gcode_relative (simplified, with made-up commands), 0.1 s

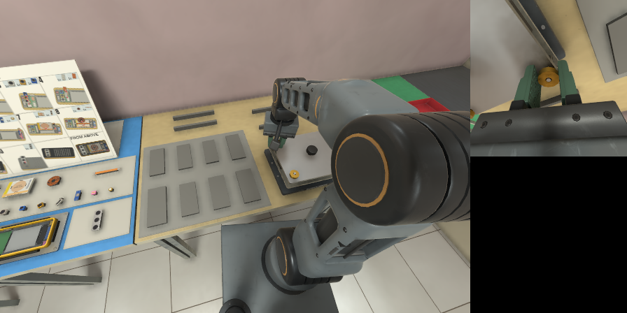R 398 -3 83, -1 0 -100, 21 98 0, 27. Base. Head -4 54. Camera 13 161 548, 58 -4 -81, -7 -100 0

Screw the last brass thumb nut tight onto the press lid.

G91 G1 X0.0 Y0.0 Z0.0 A0.0 B0.0 C-5.0 S20.5
